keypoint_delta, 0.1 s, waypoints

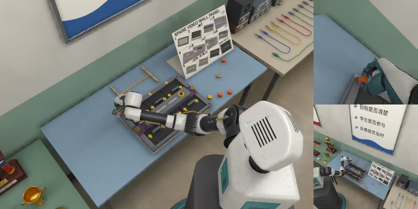R -196 1287 849, 0 100 0, -66 0 75, 15, tips 14 31 124, 24 60 125, 6 60 125, -10 42 56, -22 42 51. Base. Camera 1367, -1 82 57, 100 1 0

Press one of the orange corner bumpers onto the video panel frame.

R500500500490500510508500490t502519494i497489496m500491496r500502499l501499501 B500500500
